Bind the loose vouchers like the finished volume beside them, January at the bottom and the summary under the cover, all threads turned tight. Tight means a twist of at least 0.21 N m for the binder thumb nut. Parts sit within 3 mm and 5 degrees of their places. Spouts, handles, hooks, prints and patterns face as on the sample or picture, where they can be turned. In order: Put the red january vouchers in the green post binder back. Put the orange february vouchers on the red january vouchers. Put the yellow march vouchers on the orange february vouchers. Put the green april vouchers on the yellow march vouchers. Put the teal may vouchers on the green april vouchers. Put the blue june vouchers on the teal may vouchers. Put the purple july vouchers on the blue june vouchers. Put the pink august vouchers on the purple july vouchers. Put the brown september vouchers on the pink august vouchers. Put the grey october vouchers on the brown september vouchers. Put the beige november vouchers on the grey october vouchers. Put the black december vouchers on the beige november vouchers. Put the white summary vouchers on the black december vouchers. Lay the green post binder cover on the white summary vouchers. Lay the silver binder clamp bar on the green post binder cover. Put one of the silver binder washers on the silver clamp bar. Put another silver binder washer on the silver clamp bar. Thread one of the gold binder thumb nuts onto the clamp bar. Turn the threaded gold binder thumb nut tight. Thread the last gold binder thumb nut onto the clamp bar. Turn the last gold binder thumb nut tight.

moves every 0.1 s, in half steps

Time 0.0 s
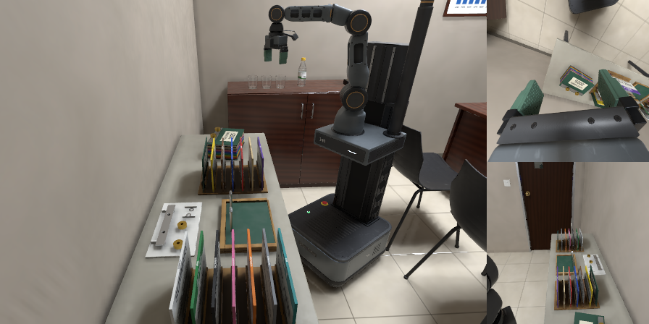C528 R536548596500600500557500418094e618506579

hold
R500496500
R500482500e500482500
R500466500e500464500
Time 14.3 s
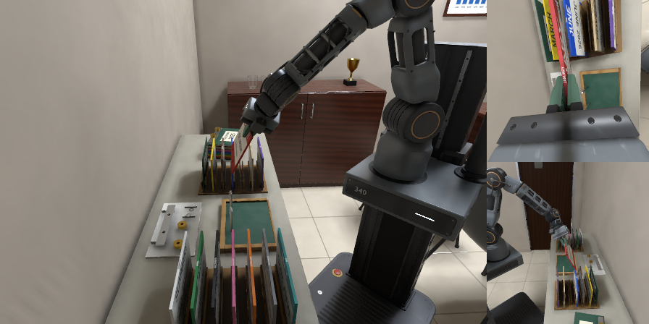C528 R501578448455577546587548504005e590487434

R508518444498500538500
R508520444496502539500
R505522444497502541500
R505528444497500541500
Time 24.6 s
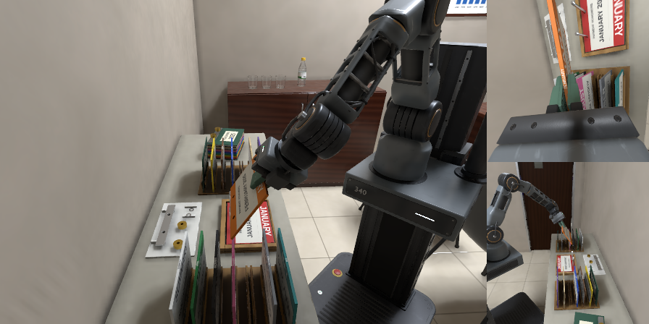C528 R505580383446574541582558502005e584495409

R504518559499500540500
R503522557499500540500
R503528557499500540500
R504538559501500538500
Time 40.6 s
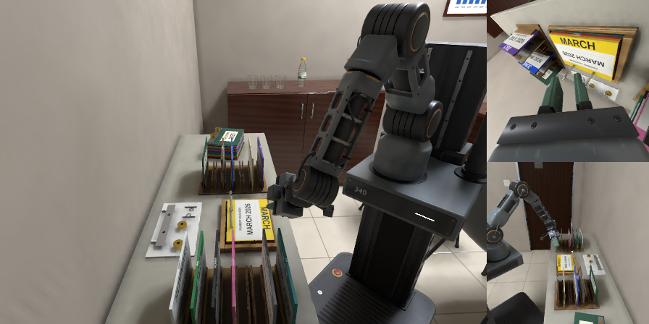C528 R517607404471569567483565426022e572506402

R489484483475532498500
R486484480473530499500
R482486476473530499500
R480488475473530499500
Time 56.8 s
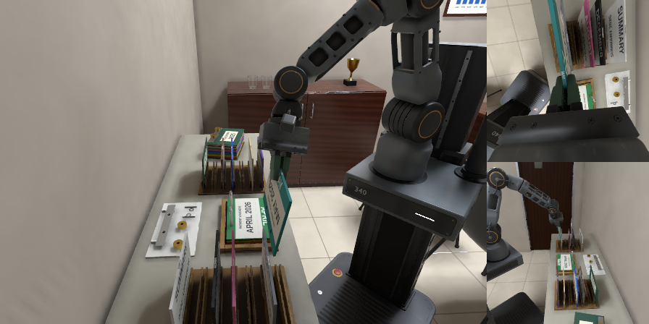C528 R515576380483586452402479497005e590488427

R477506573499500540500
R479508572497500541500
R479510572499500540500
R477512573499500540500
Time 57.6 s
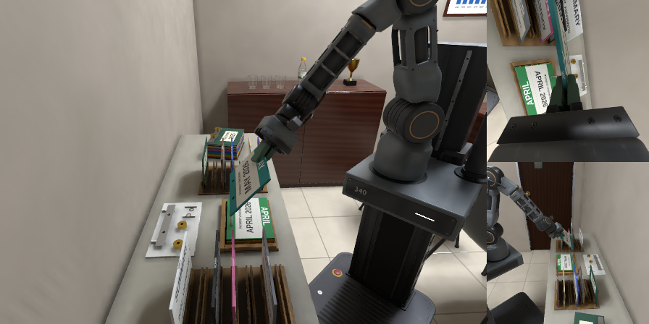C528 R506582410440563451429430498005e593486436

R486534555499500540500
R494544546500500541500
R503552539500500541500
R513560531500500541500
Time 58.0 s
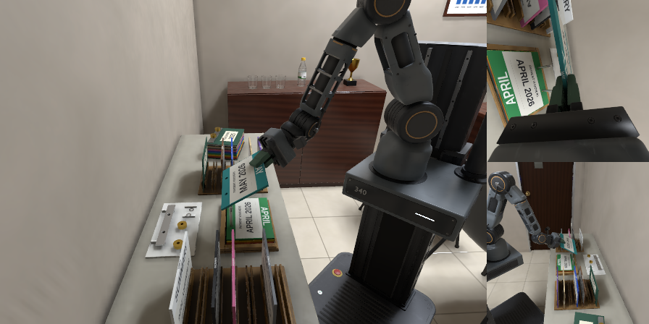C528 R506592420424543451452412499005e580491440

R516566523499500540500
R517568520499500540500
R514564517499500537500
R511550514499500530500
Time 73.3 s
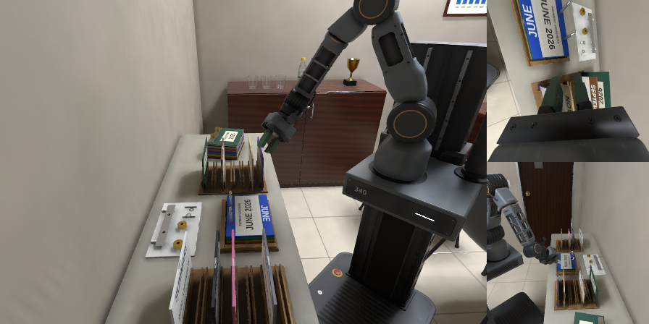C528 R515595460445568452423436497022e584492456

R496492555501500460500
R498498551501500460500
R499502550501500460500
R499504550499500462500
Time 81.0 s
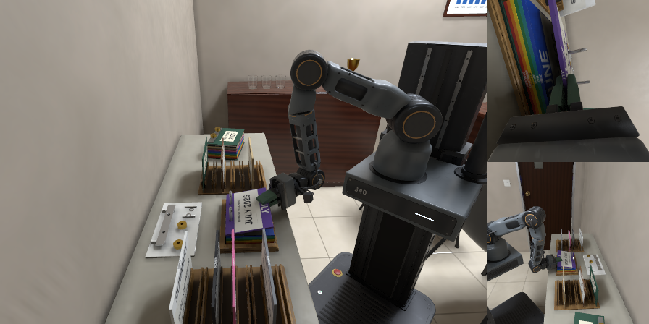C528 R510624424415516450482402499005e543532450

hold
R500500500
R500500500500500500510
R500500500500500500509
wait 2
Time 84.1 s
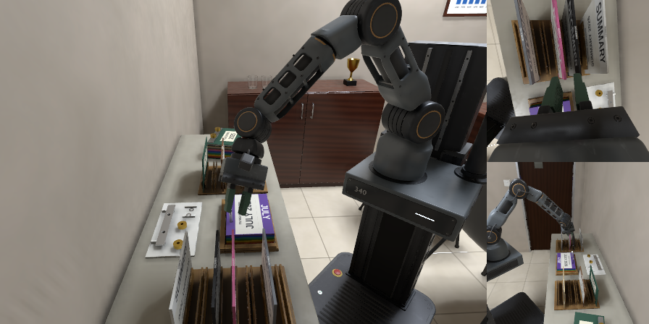C528 R493595374480582446404473494022e566502421

R499512426509506464500
R499518426509506467500
R499520436507504474500
R499516454504502483500
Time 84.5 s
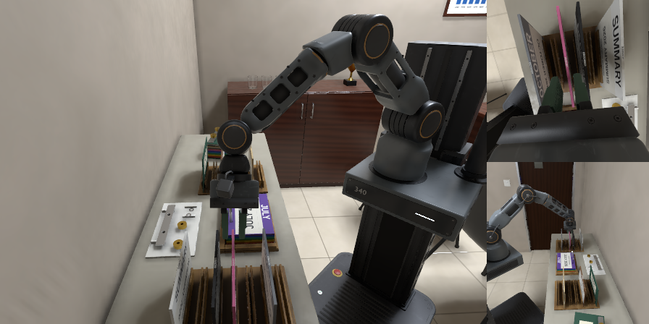C528 R492599359499588452400497496022e560511412

R499508477
R499502493500500497500
hold
hold
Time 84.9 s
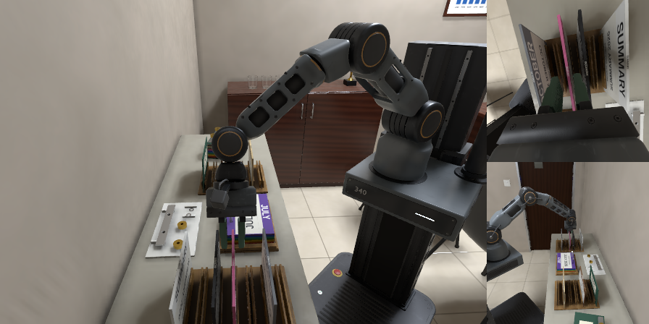C528 R492600356502588453400500496022e559514410

hold
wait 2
R501500502
hold
hold
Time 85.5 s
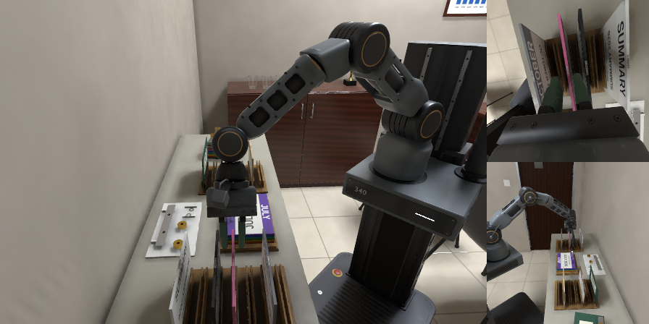C528 R492600356502588453400500497022e559513410

hold
R500518500
R500536500
R500548500
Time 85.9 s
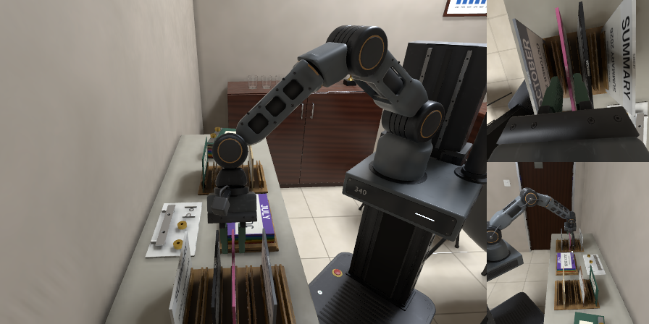C528 R492605356502588453400500496022e558515410

R499548498
R500542500
R500534500
R500518500
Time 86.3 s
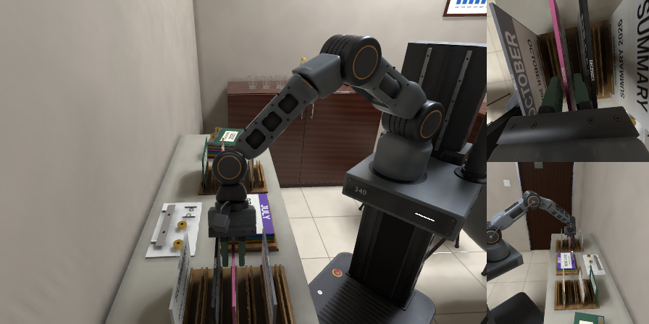C528 R492613356502588453400500496022e555519408

hold
hold
R500500500500500500478
hold
hold
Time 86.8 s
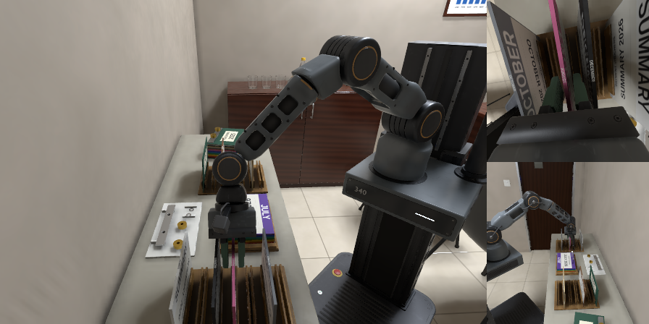C528 R492613356502588453400500496016e555520408

hold
hold
hold
R501496502
R501480504
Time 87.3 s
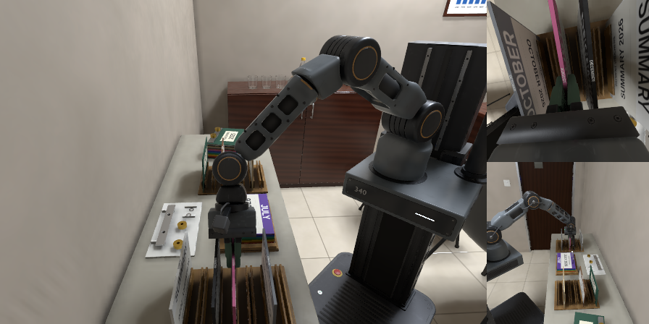C528 R492613356502588453400500497005e555520408

R500456510
R500424518
R500404526
R500392528
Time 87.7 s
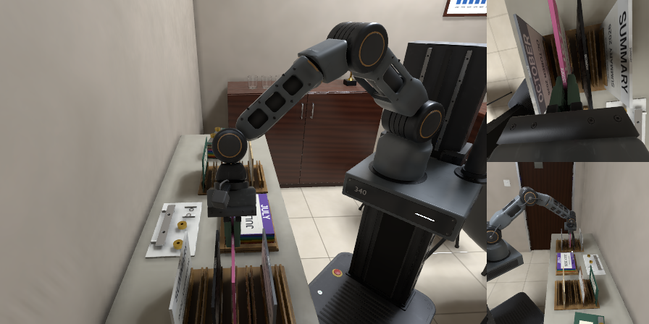C528 R492599360502588453400500497005e559512412

R500392531498500501500
R503402544499500508500
R508420563500500516500
R517454584499500527500
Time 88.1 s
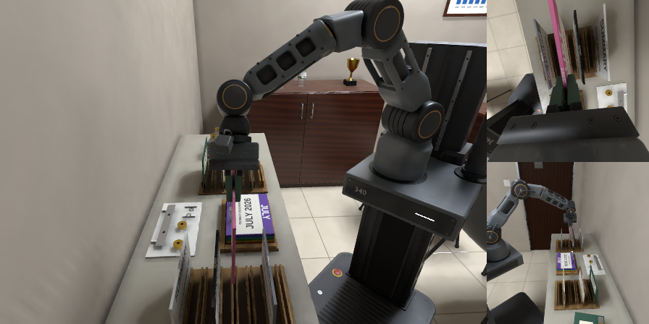C528 R493579369497588453400494497005e568501419

R521486597500500534500
R524504605501500538500
R523508603499500540500
R522512602499500540500
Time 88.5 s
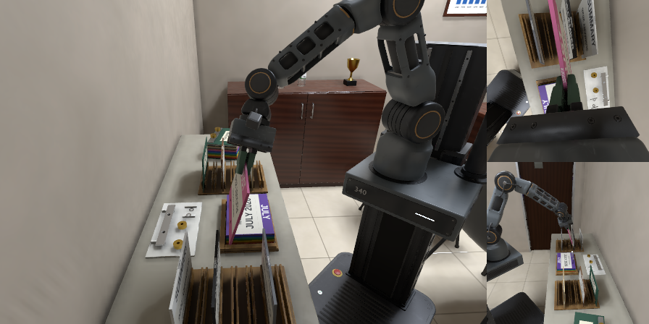C528 R498577390473583452405468497005e582491429

R521516597499500540500
R520520584501500538500
R520524572499500537500
R520530556499500537500
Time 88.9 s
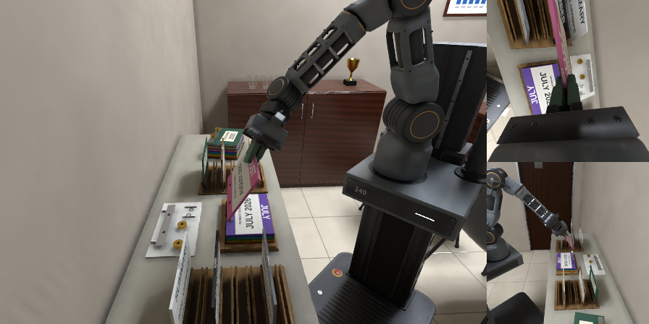C528 R502581408451572451418443498005e589488435

R518534544499500540500
R517538533499500540500
R516542526499500540500
R513546523500500541500
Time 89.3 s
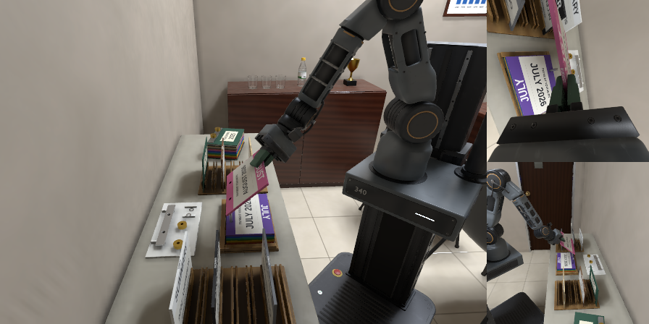C528 R506589416433556450436423499005e584489438

R512548524500500541500
R511548522500500541500
R511550522499500540500
R508550522501500538500
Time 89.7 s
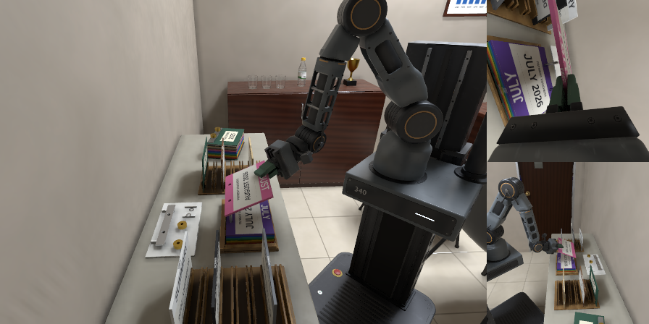C528 R509600421420534450461408499005e567500443

R504548520499500537500
R503538516499500530500
R502526512498502523500
R502512506500500513500
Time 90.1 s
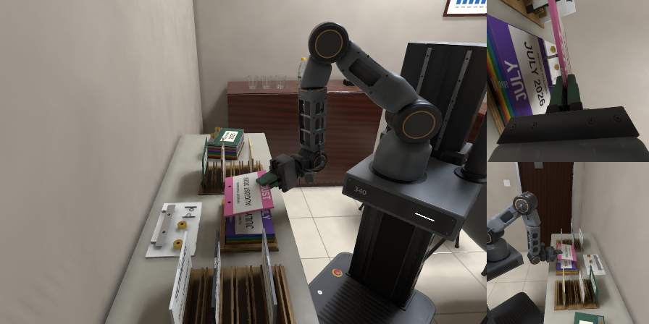C528 R510608424414516451482402500005e552515448

hold
R500500500
hold
hold
R502504499
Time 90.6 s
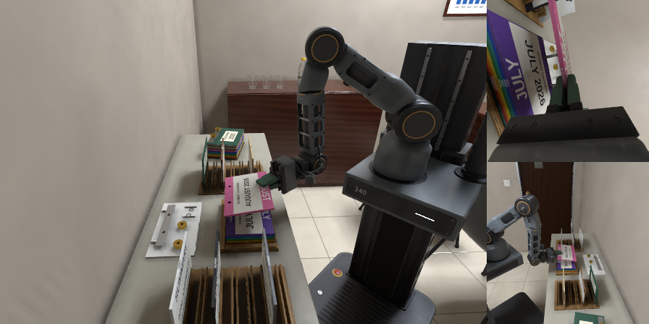C528 R510609425414514451484401499005e551517449

R503512497
R503518497
R502520499
R500534500499500498500
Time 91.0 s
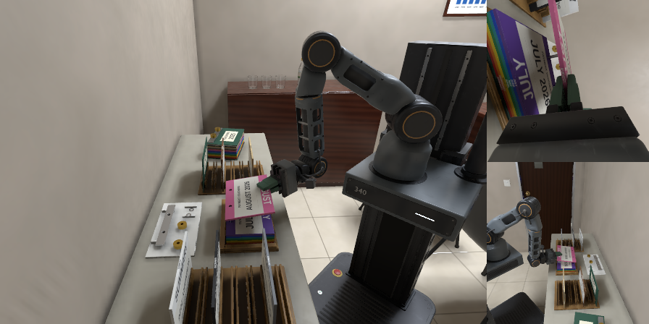C528 R510612424414514451484401499005e549520449

R498550501
R498552501500500497500
R500542500500500497500
R500524500
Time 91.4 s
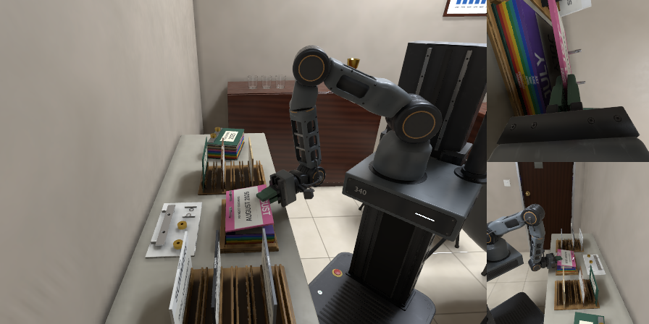C528 R510622424414516451482402499005e544529450

hold
hold
R500500500500500500510
R500500500500500500509
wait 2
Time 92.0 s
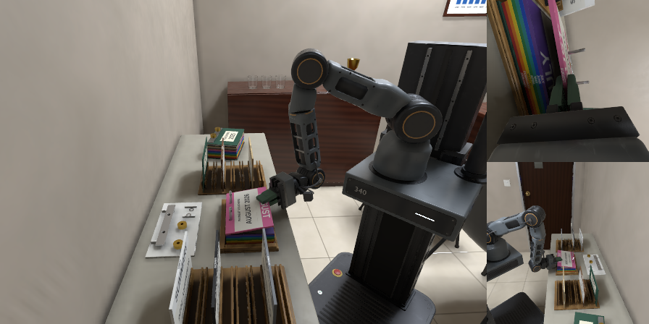C528 R510623424415516451482402499005e544530450

hold
hold
R503500500
R515500506
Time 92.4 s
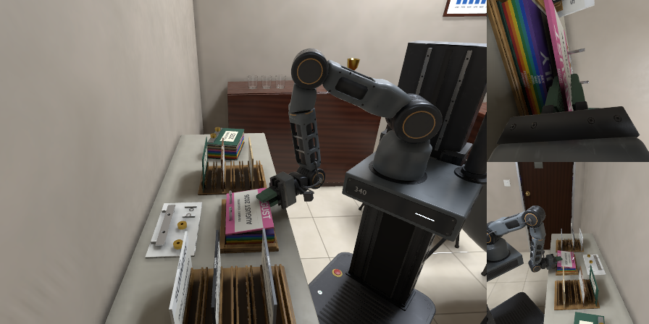C528 R511623424415516451482402499014e544531450

R530500514
R545498523
R550496526499500498508
R532474526500500490500
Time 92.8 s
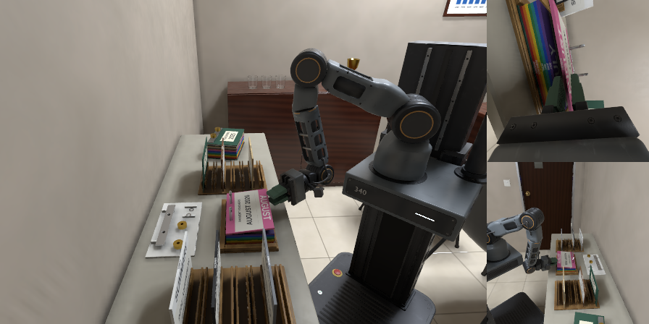C528 R520622429415517451481402500014e545531457

R505444525501500479500
R478430533499498470500
R460438546499498464500
R449444558499498462500
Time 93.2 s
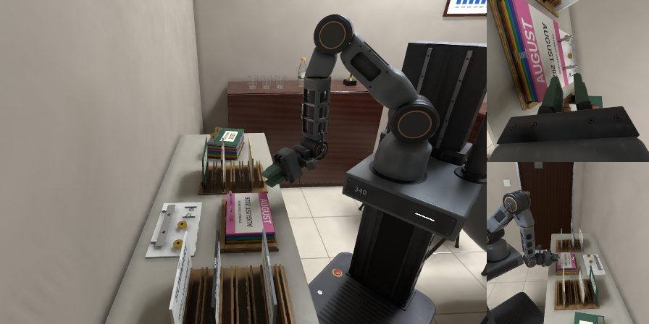C528 R514609437421535450460409500022e560510458

R447446559499500462500
R450454559499500462500
R453462559501500460500
R455470558502500462500
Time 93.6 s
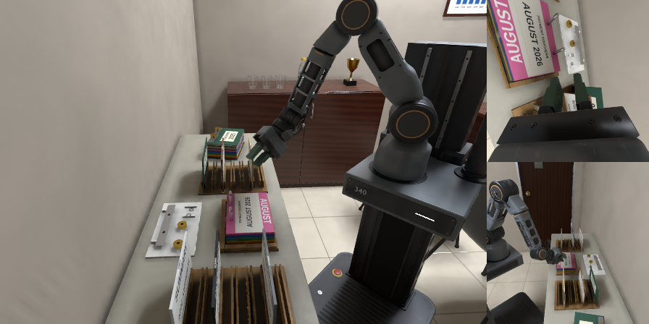C528 R504600450434555449436423499022e573498456

R457476558502502462500
R459482557502502462500
R463488556504500461500
R466492556504500461500
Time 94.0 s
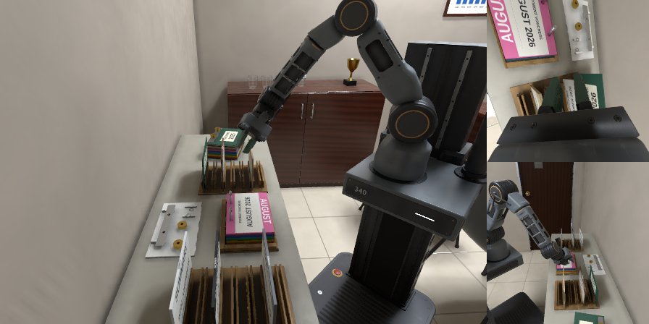C528 R496596462451572451418443498022e573499458

R466496556504502461500
R468500555505502462500
R468500555505500462500
R469500557505500462500
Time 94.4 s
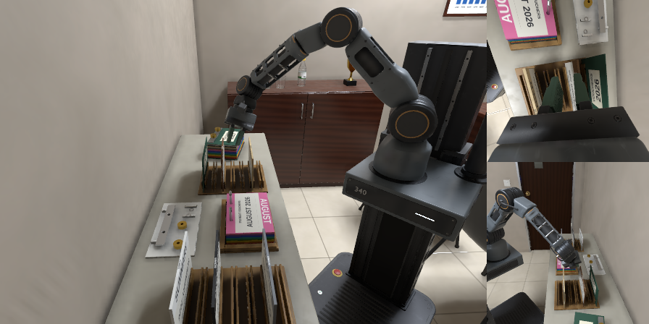C528 R489596474473584453405468497022e566506462

R467500558505502462500
R466506559506502464500
R464514561506500466500
R469518554504500473500
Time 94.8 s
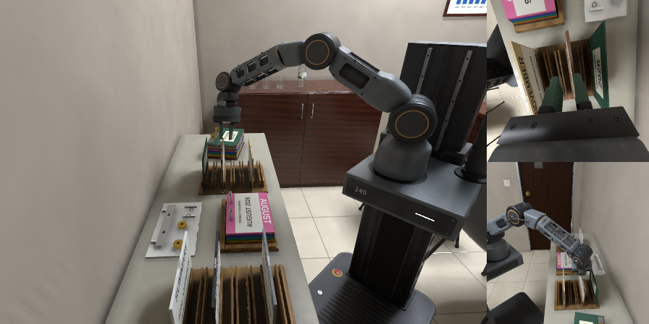C528 R482598486496590456400494497022e555521468

R475518542503500482500
R485510523502500490500
hold
hold
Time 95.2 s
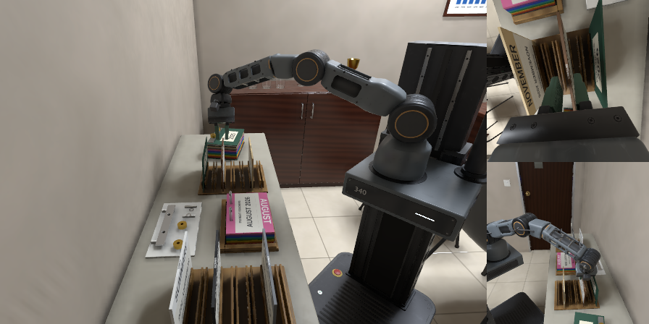C528 R479600490502590457400500497022e550533471

hold
hold
hold
R500518500
R500536500
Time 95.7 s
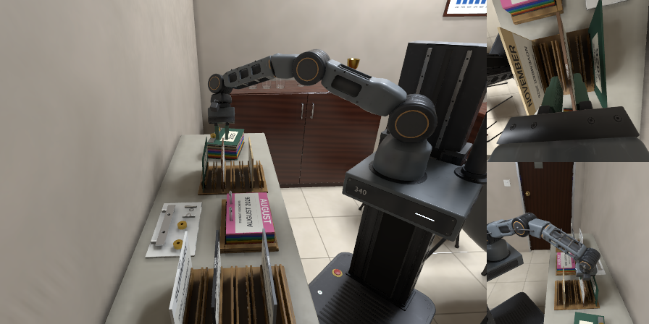C528 R479601490501591458400500497022e550533471

R500548500
R500548500
R500544500501502502500
R500534500
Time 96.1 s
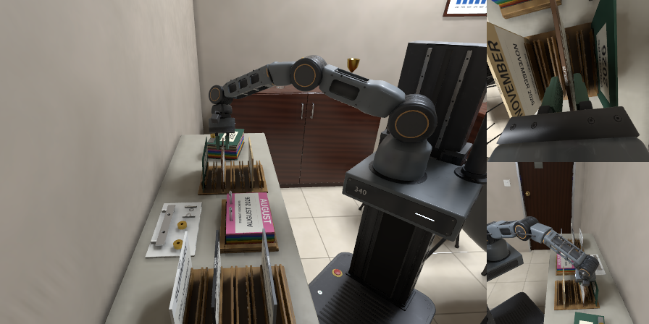C528 R479611490501591458400500497022e549538472

R500516500
hold
hold
R500500500500500500478
hold
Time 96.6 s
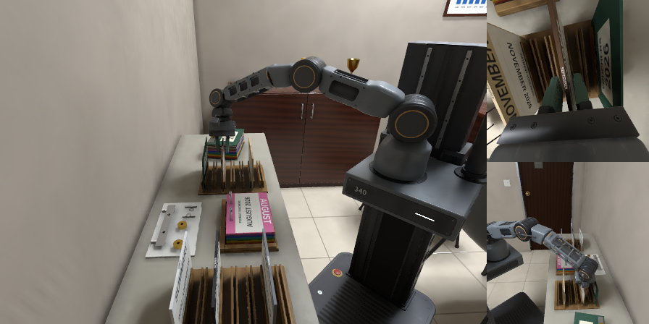C528 R479613490501591458400500497022e548538472

hold
hold
hold
hold
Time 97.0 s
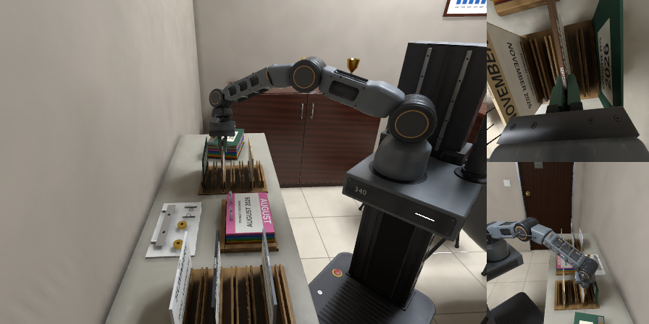C528 R479613490501591458400500497005e548539472

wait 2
R500488497
R499468493
R501440486
R502414480
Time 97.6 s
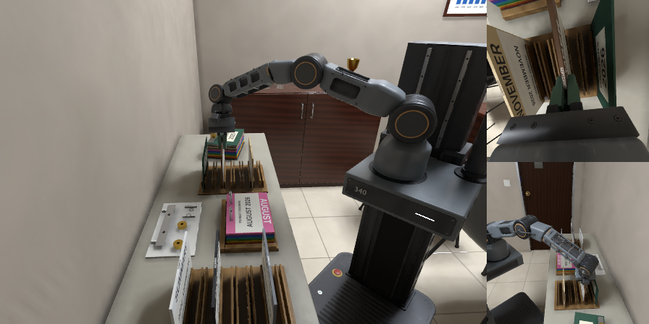C528 R479607489501591458400500497005e549534471

R502398477
R502392475
R506398469498500504500
R513410459499500514500
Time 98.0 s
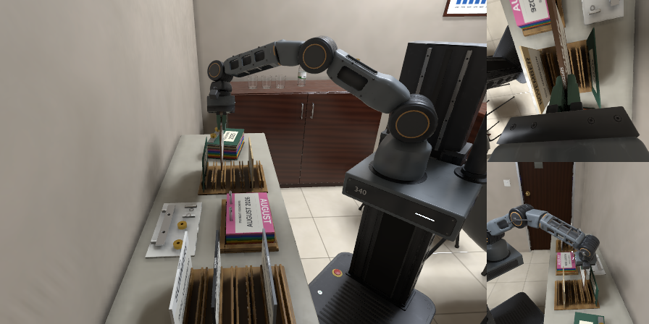C528 R480586483499591458400498497005e554522467

R520440452499500524500
R526478450498498533500
R529506450496498537500
R530516452498500538500
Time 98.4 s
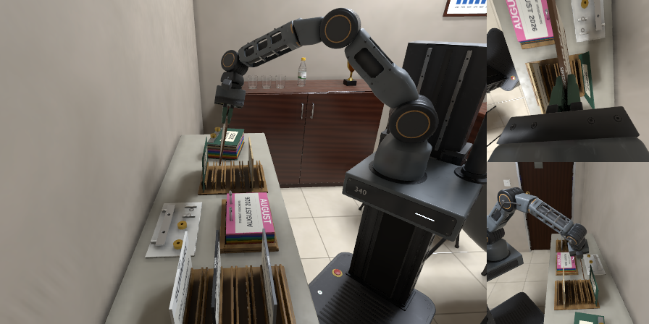C528 R485579473480588457403476497005e566505460

R530520452498500538500
R530522452498500538500
R527526451498500538500
R527526451499500540500
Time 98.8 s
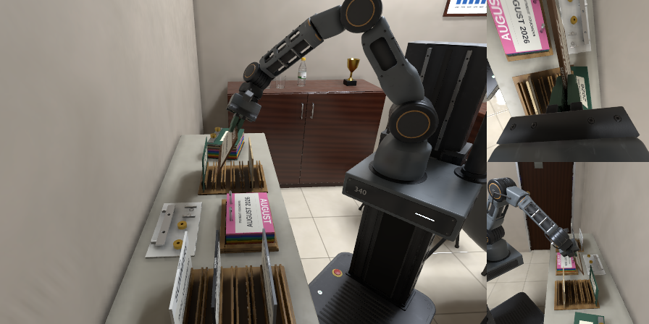C528 R491583463456578456413450498005e576496455

R526528450499500540500
R523530450498500538500
R522532451498498538500
R520534449499498540500
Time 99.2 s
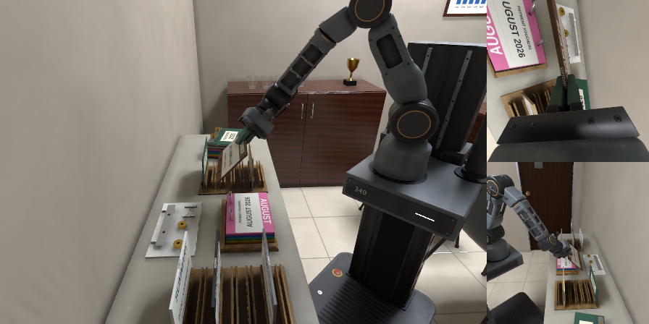C528 R496590452436563455430428499005e578494452

R521536447499500540500
R525538443499500540500
R528538440499500540500
R530542436499500540500
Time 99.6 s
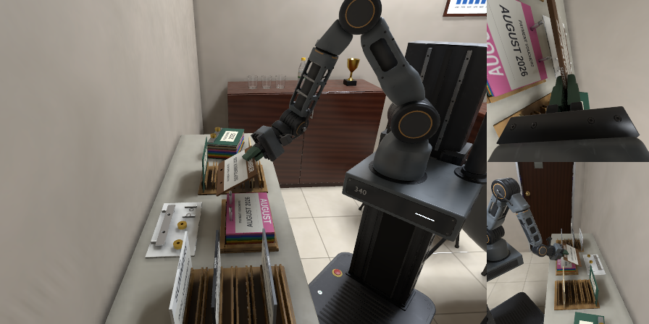C528 R501598440421542455453412499005e571498452

R532542435499500540500
R533542434499500537500
R531536443500500531500
R524528457499500524500
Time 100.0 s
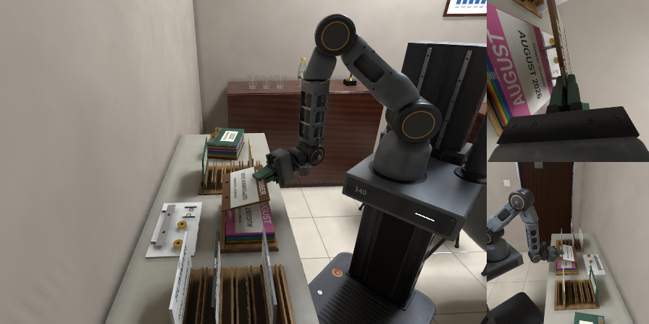C528 R508607427413521455477403499005e555511448

R514516473500500516500
R505506488499500508500
hold
hold
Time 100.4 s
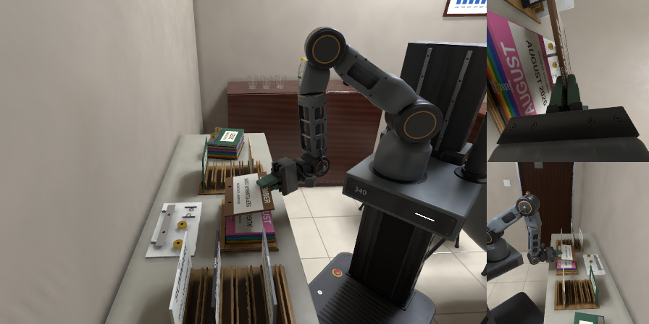C528 R510609424411514456485401499005e551517446

R501506502
R503512500
R502516499
R500520500
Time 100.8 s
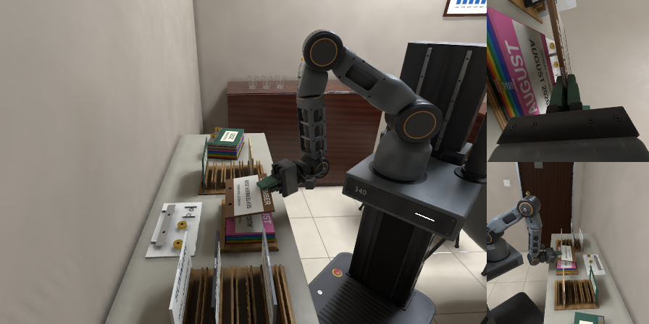C528 R510611424412514456485401500005e549519446

R500534500500500497500
R500548500
R500546500500500497500
R500536500
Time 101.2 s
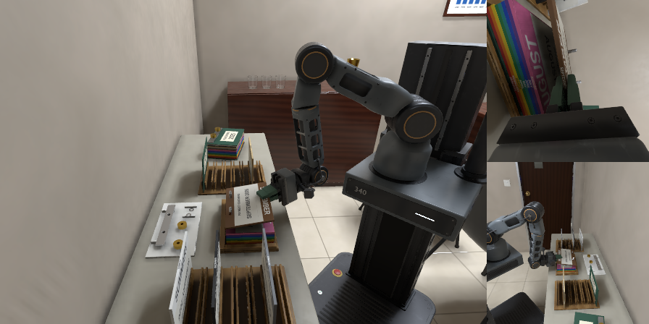C528 R510619424412516456483401499005e545527447

R500518500
R500506500
hold
hold
R500500500500500500510
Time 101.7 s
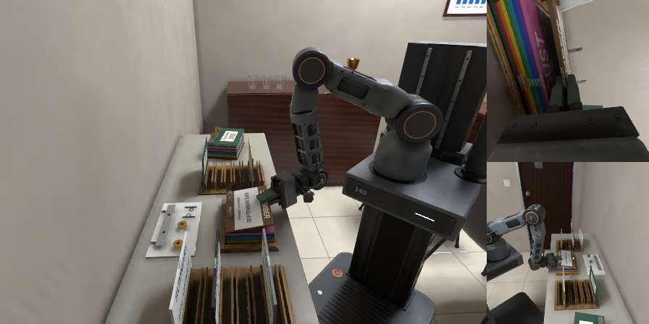C528 R510622424412516456483402499005e544530447

R500500500500500500509
hold
hold
hold
hold
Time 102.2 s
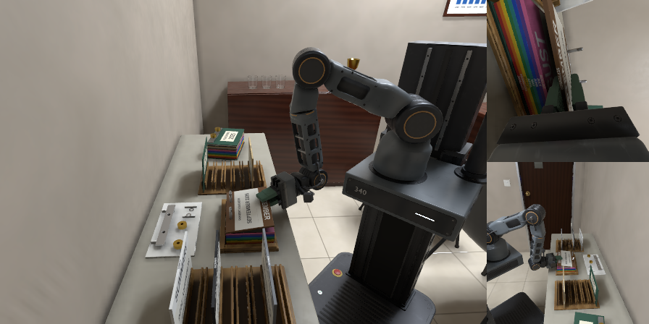C528 R510622424412516456483402499014e544530447

R510498502
R527498511
R542498520
R552498525499500498500
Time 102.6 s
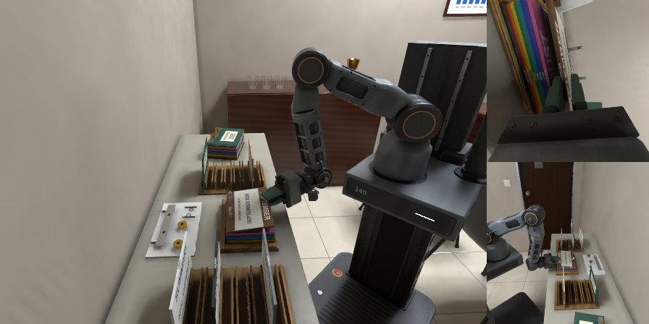C528 R515622426412516456483402499014e544530450

R536480512498496491508
R505452493498492481500
R471438472498488473500
R450444455498486466500
